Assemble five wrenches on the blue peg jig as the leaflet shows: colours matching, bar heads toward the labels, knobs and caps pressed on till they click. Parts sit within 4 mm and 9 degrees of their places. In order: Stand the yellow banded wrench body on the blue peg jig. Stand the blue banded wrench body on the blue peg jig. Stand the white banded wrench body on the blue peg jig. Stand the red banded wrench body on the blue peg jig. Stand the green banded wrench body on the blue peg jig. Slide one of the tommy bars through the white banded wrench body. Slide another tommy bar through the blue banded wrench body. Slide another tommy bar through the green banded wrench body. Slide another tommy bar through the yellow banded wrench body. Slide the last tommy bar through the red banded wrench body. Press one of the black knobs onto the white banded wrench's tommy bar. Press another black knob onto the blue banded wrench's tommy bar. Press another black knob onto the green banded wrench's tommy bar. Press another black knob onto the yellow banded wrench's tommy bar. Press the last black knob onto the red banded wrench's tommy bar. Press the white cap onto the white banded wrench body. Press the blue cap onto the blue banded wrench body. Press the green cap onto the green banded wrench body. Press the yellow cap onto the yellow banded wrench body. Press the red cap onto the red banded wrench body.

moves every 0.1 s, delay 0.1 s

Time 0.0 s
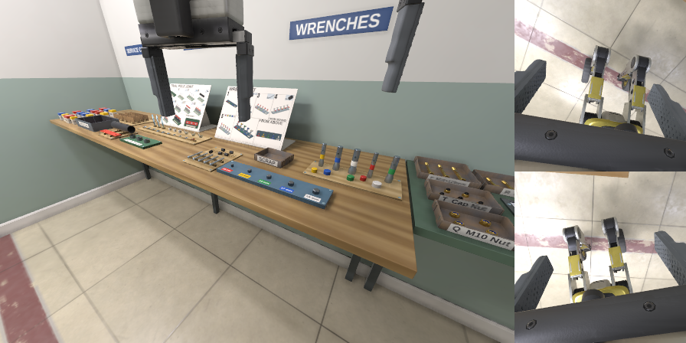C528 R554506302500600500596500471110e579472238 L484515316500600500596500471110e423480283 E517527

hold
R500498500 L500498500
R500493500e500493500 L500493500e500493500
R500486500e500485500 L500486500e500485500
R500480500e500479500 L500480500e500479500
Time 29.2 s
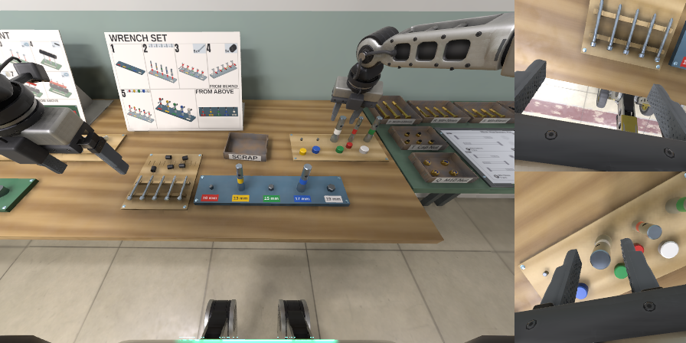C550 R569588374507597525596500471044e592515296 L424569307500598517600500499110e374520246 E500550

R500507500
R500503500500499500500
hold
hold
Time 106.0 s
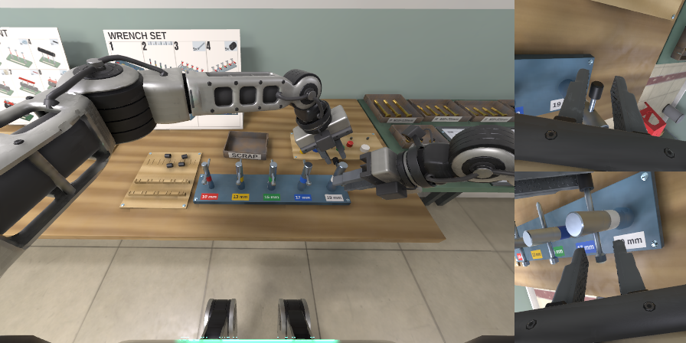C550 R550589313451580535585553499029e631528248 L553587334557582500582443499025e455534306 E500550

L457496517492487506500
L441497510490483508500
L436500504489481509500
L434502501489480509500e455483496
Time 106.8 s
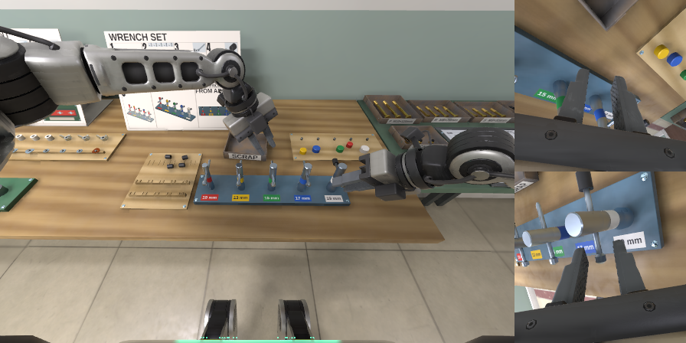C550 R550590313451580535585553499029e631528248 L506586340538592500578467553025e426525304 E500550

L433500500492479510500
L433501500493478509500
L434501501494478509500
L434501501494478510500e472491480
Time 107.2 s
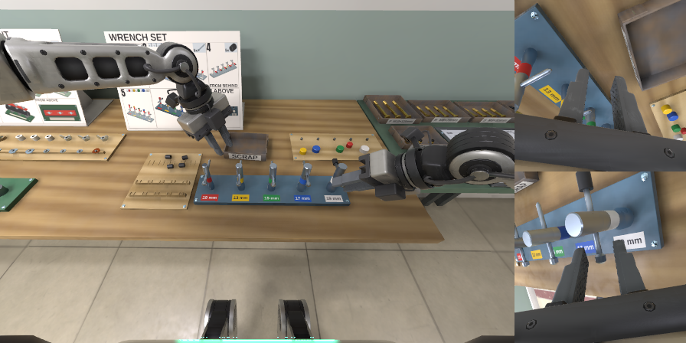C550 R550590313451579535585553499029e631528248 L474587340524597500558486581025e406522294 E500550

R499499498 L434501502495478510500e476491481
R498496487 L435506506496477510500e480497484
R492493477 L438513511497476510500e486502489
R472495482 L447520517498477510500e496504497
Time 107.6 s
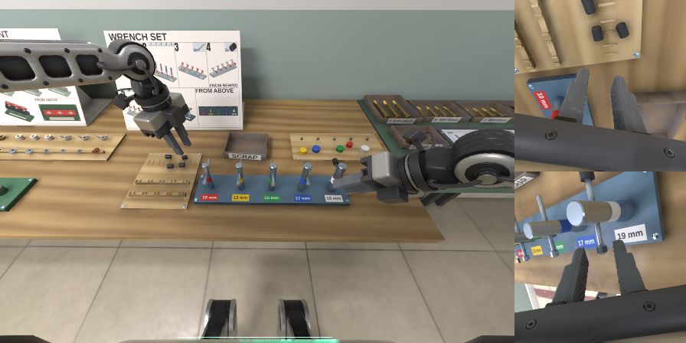C550 R549588308451579535585553499029e631529245 L447590343510600500528497596025e398520288 E500550

R453499494 L458523522499480509500
R454501500 L473521521499486506500
R468500500 L484516514500491504500
R485499499500500501500 L494507507
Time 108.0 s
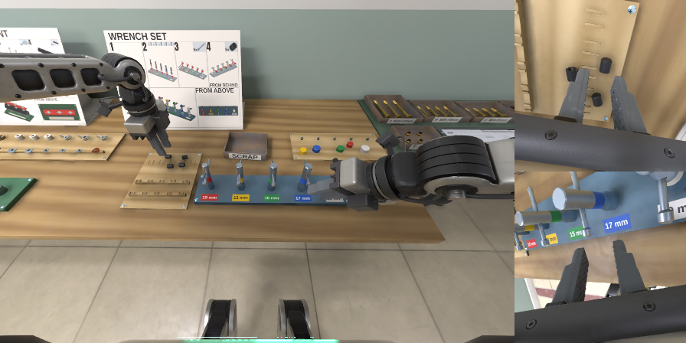C550 R532588306451580535585553499029e625525264 L433598351501600499506501600025e400523290 E500550

R495500500 L498502502
L500500501500500500500
hold
hold
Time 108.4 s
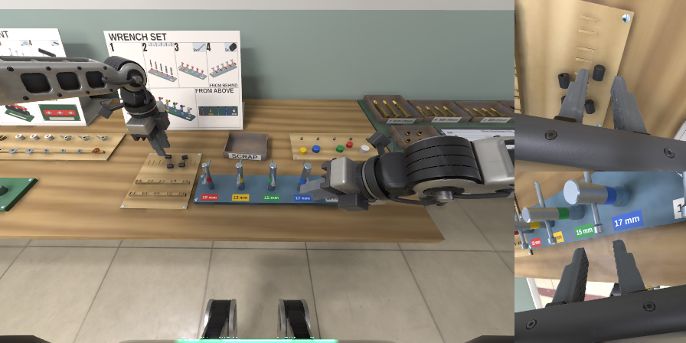C550 R530588306450579535585553499029e624526265 L433599351500600500505500600025e401523290 E500550

R500502507 L500507499
R500504514e495497508 L500514499
R500505517e494494510 L499518500
R500504514e495496508 L499515500
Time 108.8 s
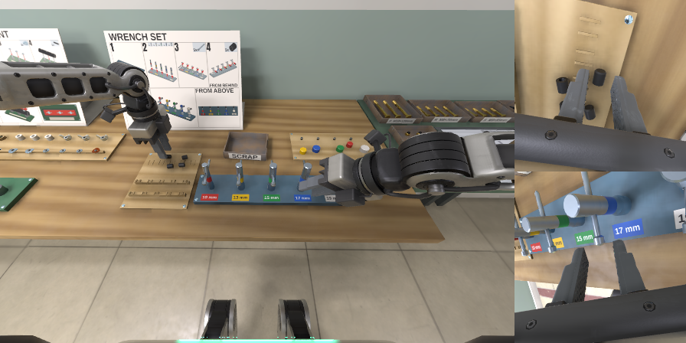C550 R530589311450579535585553499029e623524268 L433603351500600499505501600025e401525291 E500550

R500502508e498499504 L499508500
Re499502501
L500500500
hold
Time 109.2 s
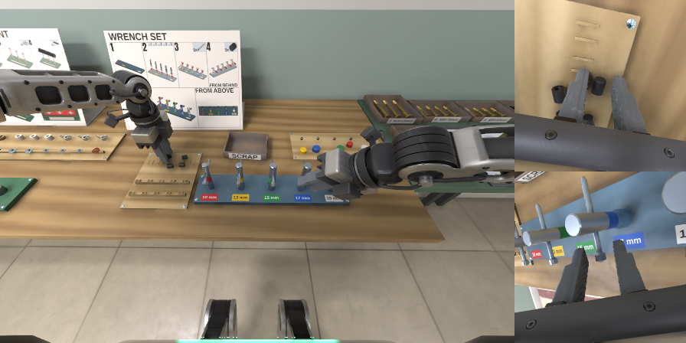C550 R530589313450579535585553499029e622524269 L432605351500600500505500600025e401526291 E500550

R500500500500500500472 L500500500500499500475
hold
hold
hold
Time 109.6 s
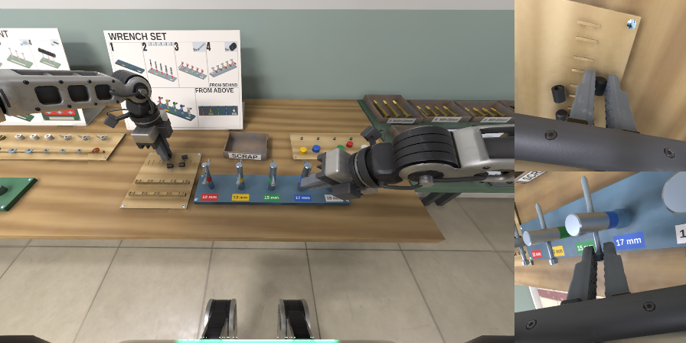C550 R530589313450579535585553499010e622524269 L432605351500600500504500600012e401526291 E500550

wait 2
L500489500500502500500
L503477498501505498500
L517470491501513495500
L532470482501521492500
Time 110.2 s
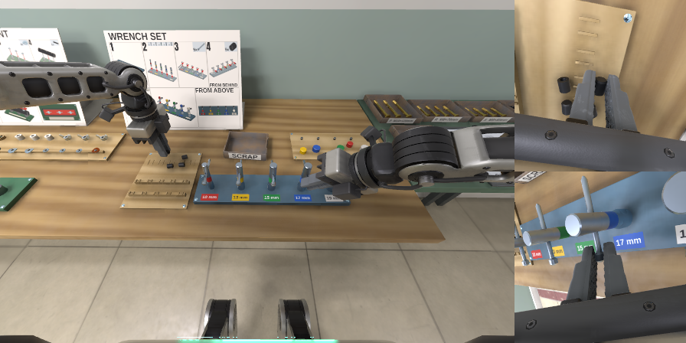C550 R530589313450579535585553499010e622524269 L435597350503600501513499599012e399523289 E500550

L546474478501525490500
L553481478502526489500e501493500
L559488484504527489500
L562494491505526489500
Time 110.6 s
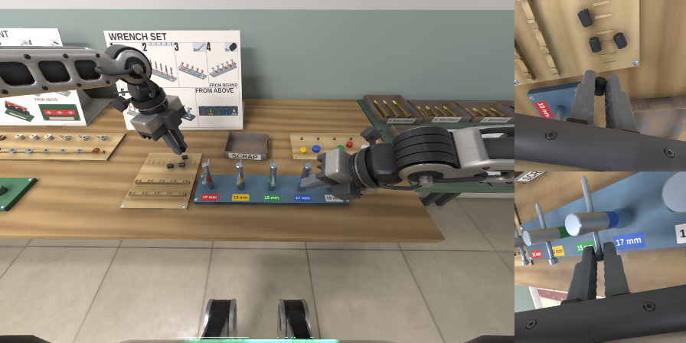C550 R530590313450579535585553499010e622524269 L457589341518598501549490587012e399521289 E500550

L563499495505525489500
L564500498506525489500
L564500500508525489500e527508518
L563500500509524489500
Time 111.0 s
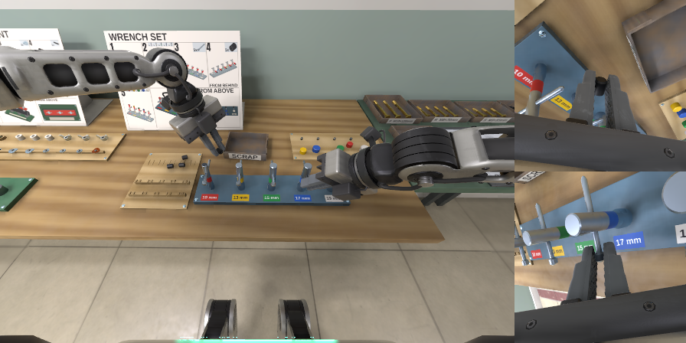C550 R530590313450579535585553499010e622524269 L480589340531595499572477566012e406524294 E500550

L563500500510523489500
L563501499511523490500
L563500499512523490500
L562499499512522489500
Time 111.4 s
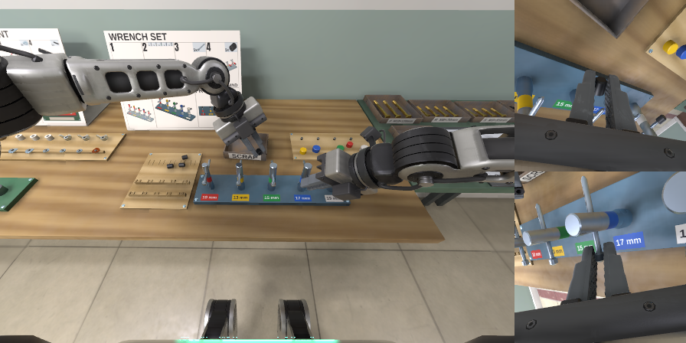C550 R530589313450579535585553499010e622524269 L511589339547588500585455528012e424530303 E500550

L557500499512519490500
L548500496511516492500e529508506
L533500492507510495500
L517500489503505498500
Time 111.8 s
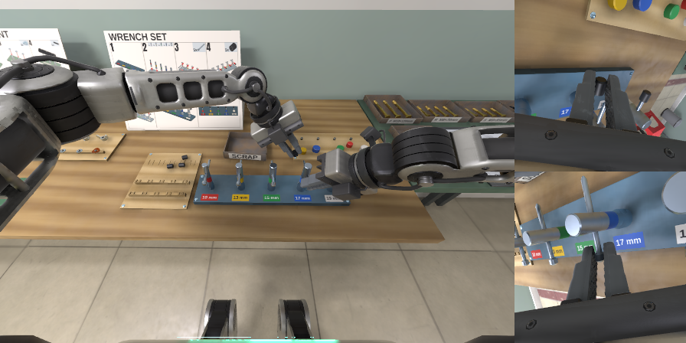C550 R530590313450579535585553499010e622524269 L531589338557582500582443501012e436534306 E500550

L507500492
hold
hold
hold
hold
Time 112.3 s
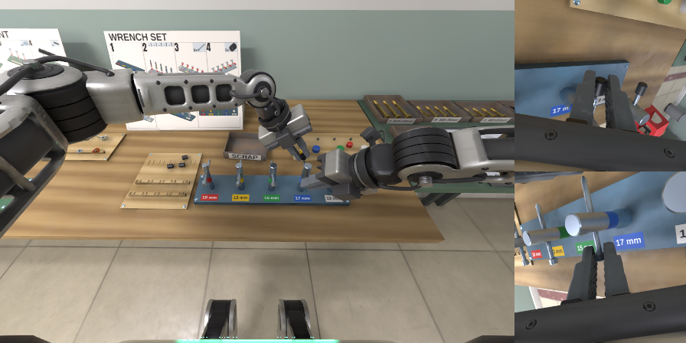C550 R530590313450579535585553499010e622524269 L533588336557582499582443499012e437534306 E500550

hold
L500501498
L500501496
L500500493
L500500492500500499500
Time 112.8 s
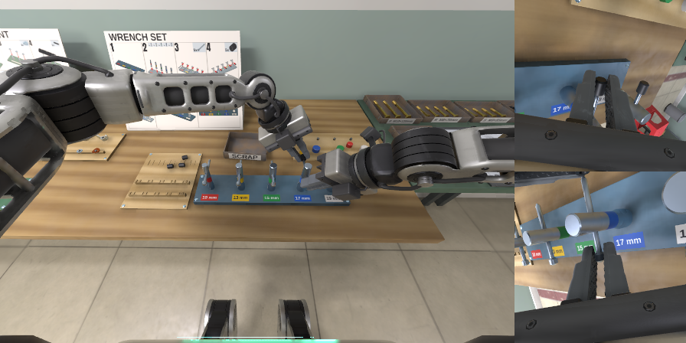C550 R530590313450579535585553499010e622524269 L533589334557582499582443499012e436534306 E500550

L500500494
hold
hold
hold
R500500502 L500500496
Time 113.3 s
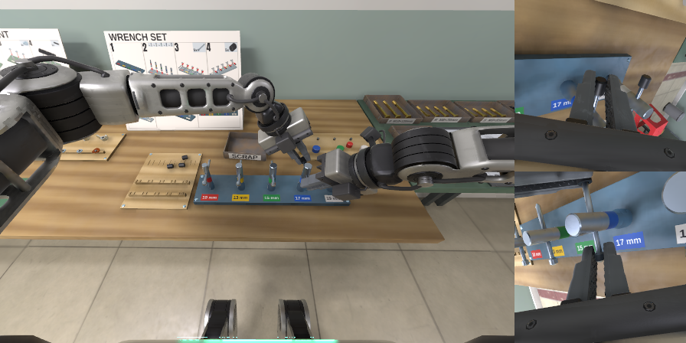C550 R530590313450579535585553499010e622524269 L533589332558582499582442499012e435534306 E500550

R500500503 L500500492
R500500504 L500500491
R501500506 L500501488
L501501489
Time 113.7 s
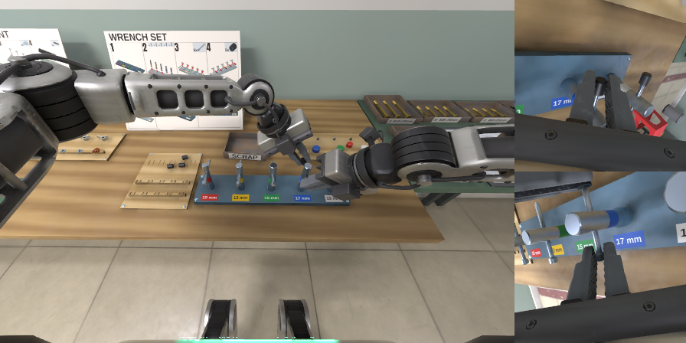C550 R530590313450580533584554499010e622524270 L533588331558581502581442500012e434533305 E500550

hold
R502499506 L502502494
R502499504 L502502497
R501499501 L501502500
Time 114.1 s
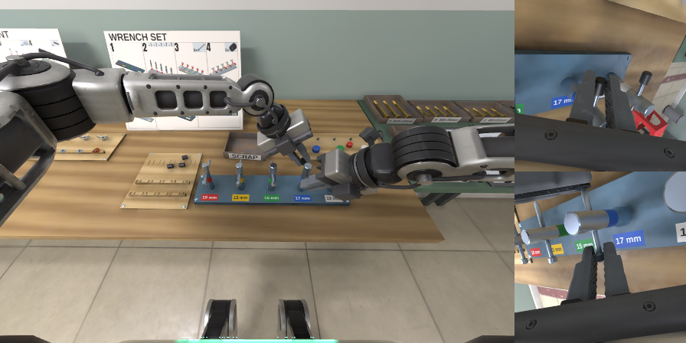C550 R530590313450580533585553499010e622524269 L533588331558582501582442499012e434533306 E500550

R500500499 L501501503
R500500498
hold
hold
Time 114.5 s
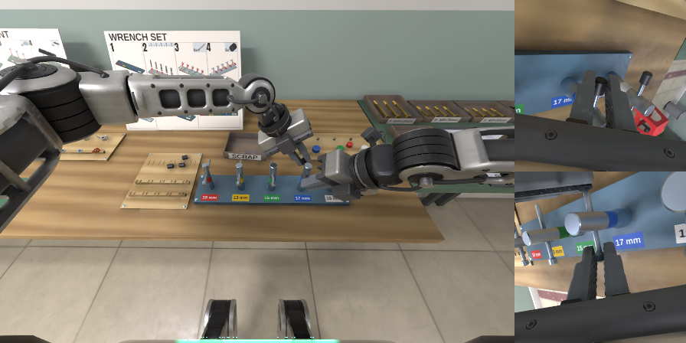C550 R531590313450579535585553499010e622525269 L533589331558582499582442499012e435534306 E500550

R500500499 L500500502
L500500501
R500500500 L500500500
hold
hold
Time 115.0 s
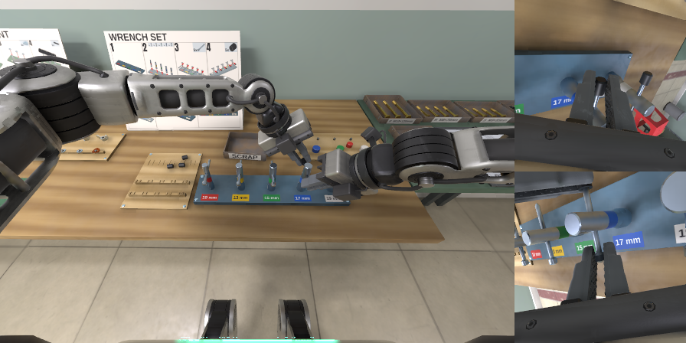C550 R531590313450579535585553499010e622525269 L533589331558582499582442499012e435534306 E500550

R500500500500500500519 L500500500500500500513
hold
hold
hold
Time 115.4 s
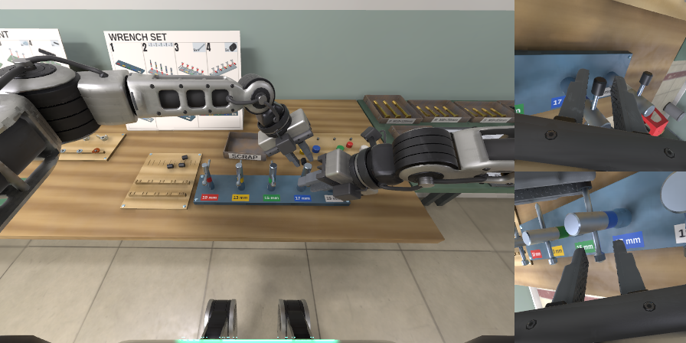C550 R531590313450579535585553499029e622525269 L533589331558582499582442499025e435534306 E500550

hold
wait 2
L500497511
L497494520500498501500
L481493522495492504500
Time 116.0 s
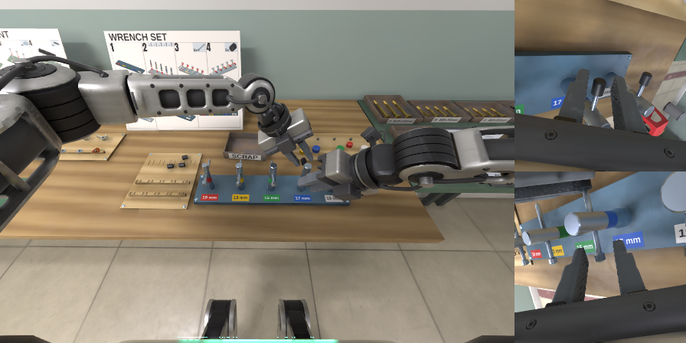C550 R531590313450579535585553499029e622525269 L533588333558582499582442499025e435534306 E500550

L463495518490484507500
R499500500 L447497512486477510500
L440501504485473511500e468482492
L438501501486471512500e466480489
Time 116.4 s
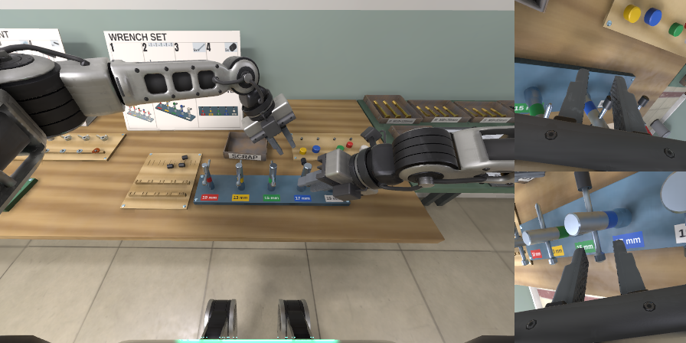C550 R531590313450579535585553499029e622525269 L519586340550587500584452524025e429530305 E500550

L437501500487471512500e469482488
L437501500488470512500
L437502500489469512500
L437501501490469513500
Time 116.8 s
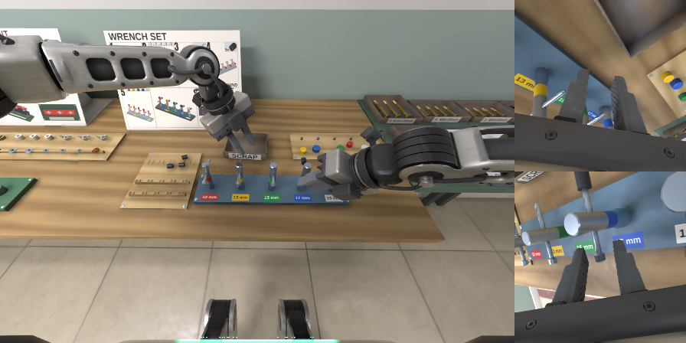C550 R530589313450579535585553499029e622524269 L492586341534594501571474566025e415522299 E500550

R500500498 L437502501491469513500
R498497487 L438506501493468513500e479490485
R491493476 L440512501495467512500e483492487
R471495482 L447519502497469512500
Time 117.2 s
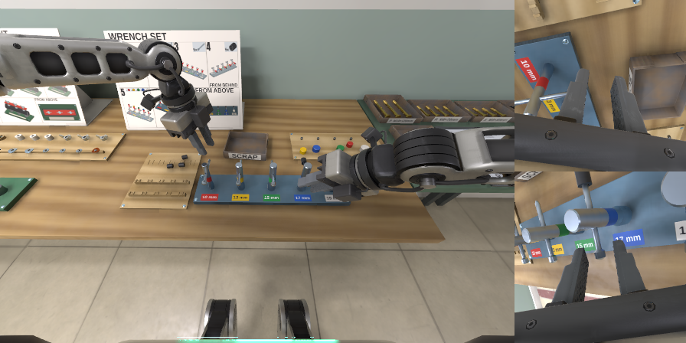C550 R530589309450579535585553499029e623525268 L463589341514599500530496595025e403518291 E500550

R453499494 L457524503498473510500
R453500501 L471522504499480508500
R467499501e468498533 L483516502499487505500
R485499500e484497515 L494507500
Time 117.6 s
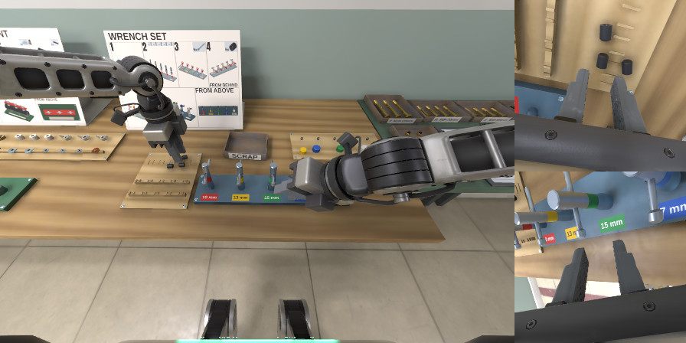C550 R515588306451580535585553499029e612525283 L447596342502600500497500600025e401519290 E500550

R496500500e494500504 L498502500
hold
hold
R500502507 L500507500
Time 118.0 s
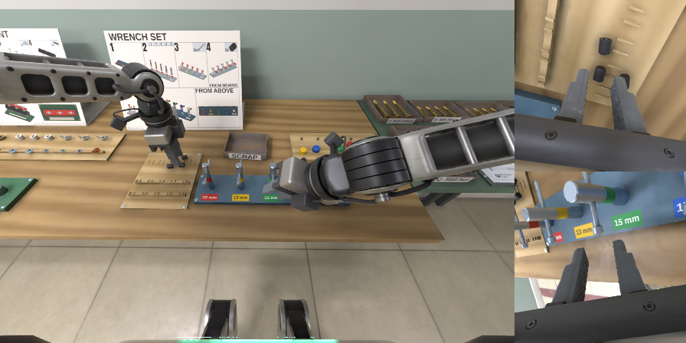C550 R510588306450579535585553499029e607525287 L445598342500600500492500600025e401520290 E500550

R500504514 L500515499
R499505516 L500518499
R499504513 L500515499
R500503508 L500508499
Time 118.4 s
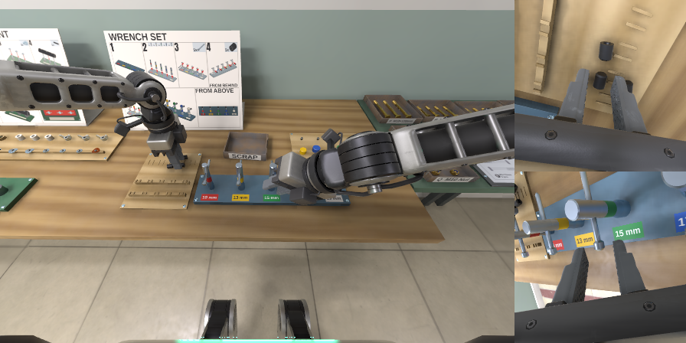C550 R510589311450579535585553499029e607525288 L445603342500600500492500600025e402522291 E500550

hold
hold
hold
R500499500500500500472 L500500500500500500475
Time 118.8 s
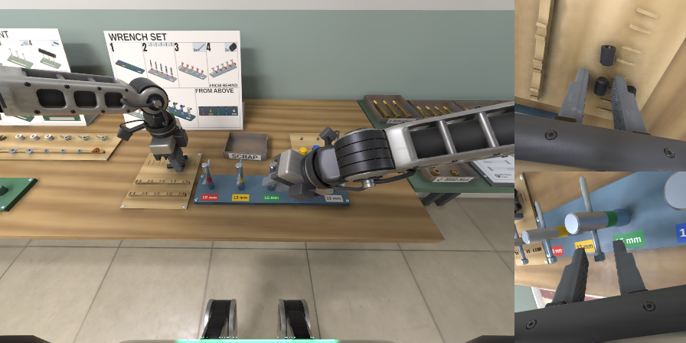C550 R510590313450579535585553499029e607525288 L445605342500600500492500600025e402523291 E500550

hold
R500500500
hold
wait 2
L500488500501503499500
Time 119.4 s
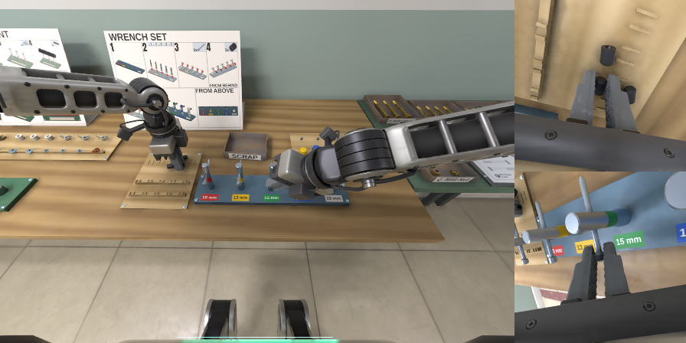C550 R510590313450579535585553499010e607525288 L445605342500600500492500600012e402523291 E500550

L504475500501508497500
L521468499501522492500
L540469496502535487500
L554475496505542485500
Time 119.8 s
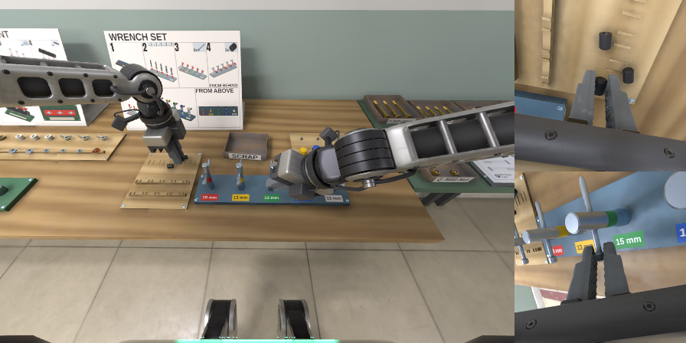C550 R510590313450579535585553499010e607525288 L449597341506600501508499600012e400520290 E500550

L561482496508543484500e512504510
R500500500 L565491497511543484500e516509513
L566496499513543483500e520512515
L567499499515542483500e521519515
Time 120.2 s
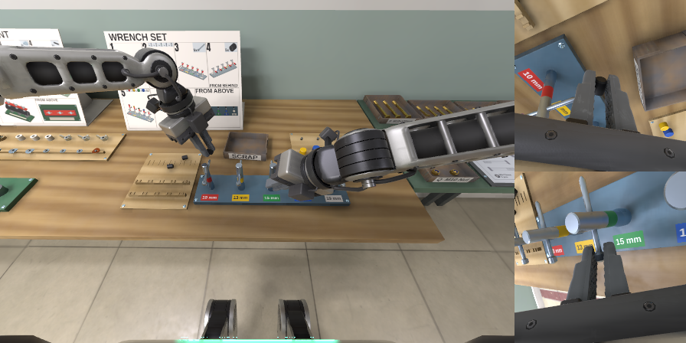C550 R510590313450579535585553499010e607526288 L477589340531595501568477570012e407523295 E500550

L566500499518540484500e525522516
L562501498519536485500e524520513
L555501497518530486500
L538499492512520490500
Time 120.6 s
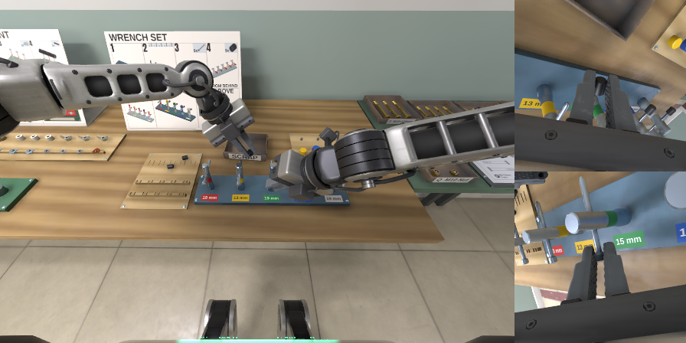C550 R510589313450579535585553499010e607525288 L504588339552585500584449516012e417532301 E500550

L521500488506510495500
L509500491503503499500
hold
L500500500500500500500
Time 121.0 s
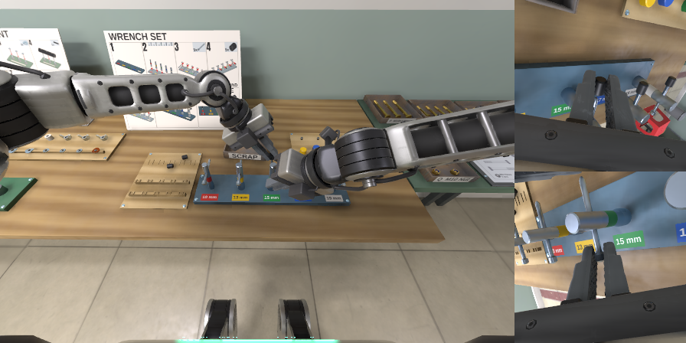C550 R510589313450579535585553499010e607525288 L513588335558582500582442499012e418533301 E500550

hold
hold
L499500499
L499501497
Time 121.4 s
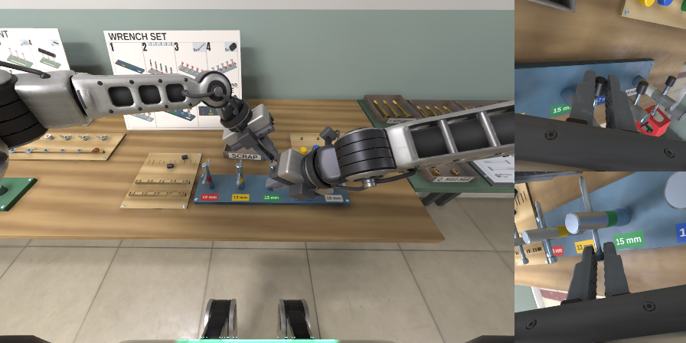C550 R510589313450579535585553499010e607525288 L513588335558582500582442499012e418533301 E500550

L500500493
L500500491
L500500494
hold
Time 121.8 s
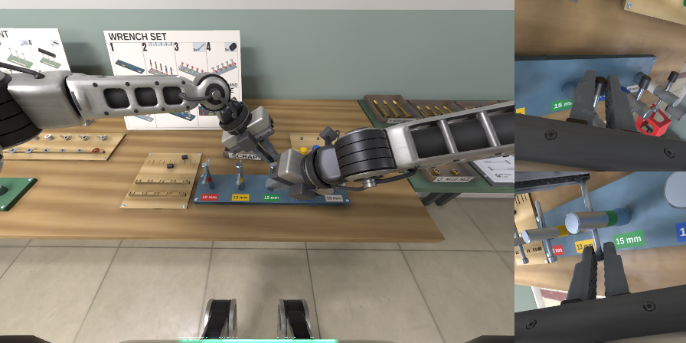C550 R510589313450579535585553499010e607525288 L512588333558582500582442499012e417533301 E500550

hold
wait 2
R500500502 L500501496
R500500504 L500501493
R500501505 L500500492
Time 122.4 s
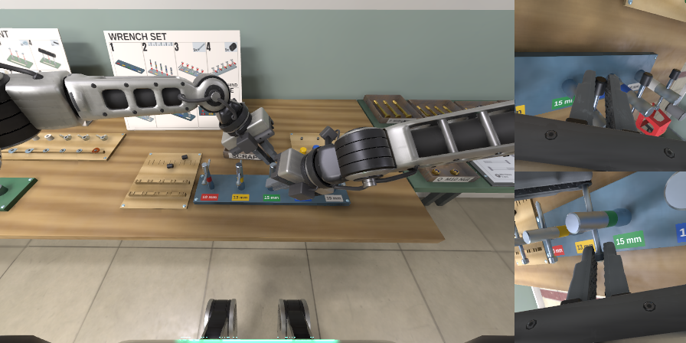C550 R510589313450579535585553499010e607525288 L512588332558582500582442499012e417533300 E500550

R500500507 L501500490
L501501490
hold
R501499506 L501502495
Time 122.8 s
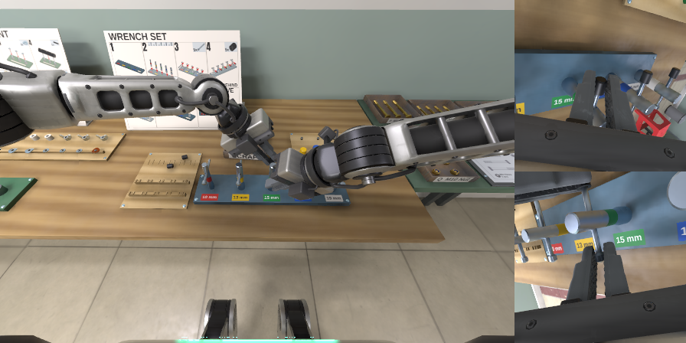C550 R510590312450580533585553499010e607525288 L512588331558582502582442499012e416532300 E500550

R501499504 L501502498
R501499502 L501502501
R501500499501501500500 L501502504
L500501504
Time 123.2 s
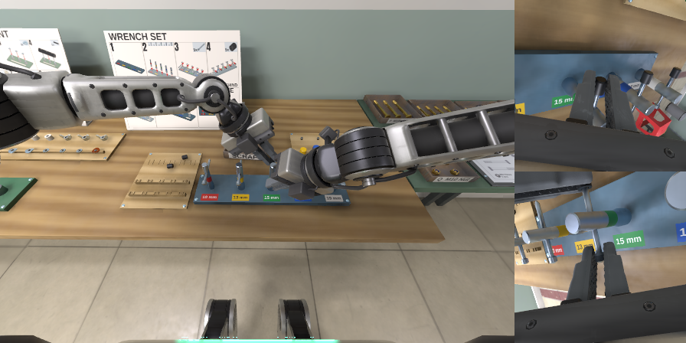C550 R510589313450580535585553499010e607525288 L513588331558582500582442499012e417532300 E500550

hold
hold
R499500499 L499501502
L499501501
R499501500
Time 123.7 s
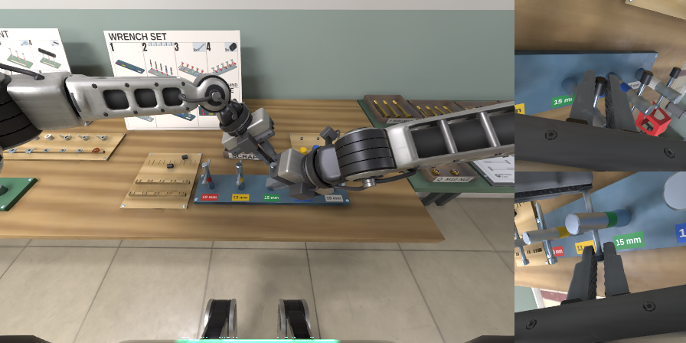C550 R510589313450579535585553499010e607525288 L513588331558582499582442499012e417533300 E500550

hold
hold
R500500500500500500519 L500501500500500500513
hold
L500500501
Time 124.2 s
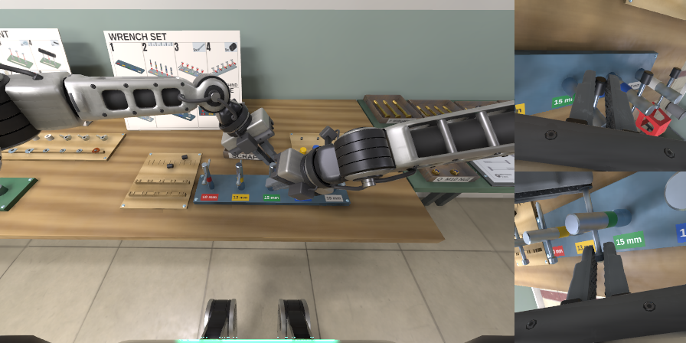C550 R510589313450579535585553499022e607525288 L513588331558582499582442499024e417533300 E500550

hold
hold
hold
L500496511
L497493522499498501500
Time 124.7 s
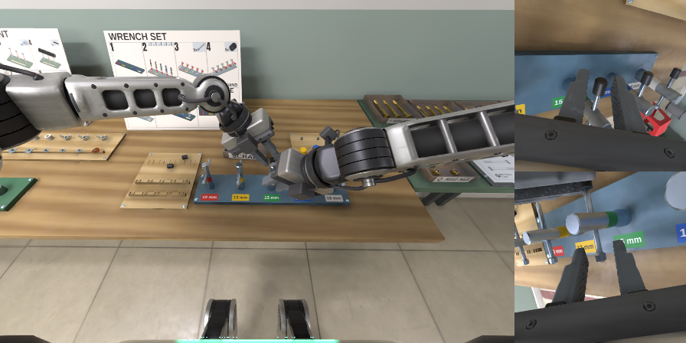C550 R510589313450579535585553499029e607525288 L513588331558582499582442499025e417533300 E500550

L480494523492487505500
L461496517485475509500
L447498510481467512500e481480491
L443500504480463514500e480476489
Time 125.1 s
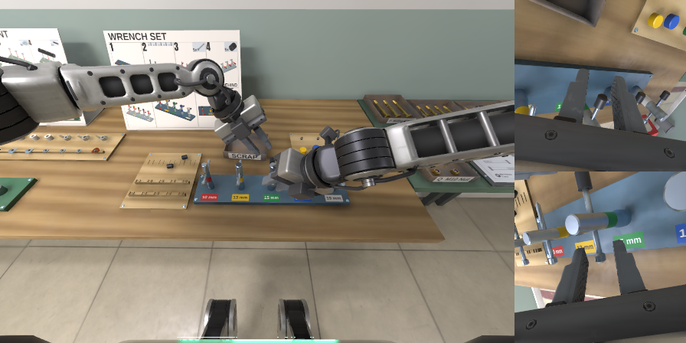C550 R510589313450579535585553499029e607525288 L504586340552585500584449520025e416530300 E500550

R500501500 L442501501482460514500
L441502500484459514500
L441503501486459514500
R500499498 L443504503488458514500
